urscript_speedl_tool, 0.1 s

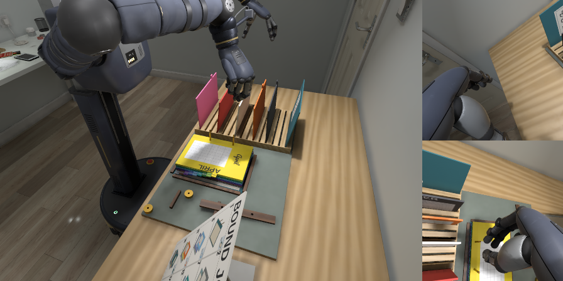R 64 353 616, -16 96 21, 65 26 -72, 7, tips 15 36 124, 24 58 125, 6 58 125, -10 40 66, -21 39 59. L 190 329 1038, 0 100 0, -96 0 29, 96, tips 15 12 123, 21 -106 124, 4 -106 125, -12 -107 122, -28 -104 102. Base. Camera 578, -1 65 76, 100 2 0

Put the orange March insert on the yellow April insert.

speedl(in_tool([0.155, -0.004, 0.014, -0.36, -0.12, -0.56]), a=5) # right
rq_move(236) # right
set_thumb([0.000, 0.000, 0.000]) # right
set_index([0.000, 0.000, 0.000]) # right
set_middle([0.000, 0.000, 0.000]) # right
set_ring([0.000, 0.000, 0.000]) # right
set_little([0.000, 0.000, 0.000]) # right
speedl(in_tool([0.000, 0.000, 0.000, 0.00, 0.00, 0.00]), a=5) # left
rq_move(0) # left
set_thumb([0.000, 0.000, 0.000]) # left
set_index([0.000, 0.000, 0.000]) # left
set_middle([0.000, 0.000, 0.000]) # left
set_ring([0.000, 0.000, 0.000]) # left
set_little([0.000, 0.000, 0.000]) # left
set_base([0.000, 0.000, 0.00])
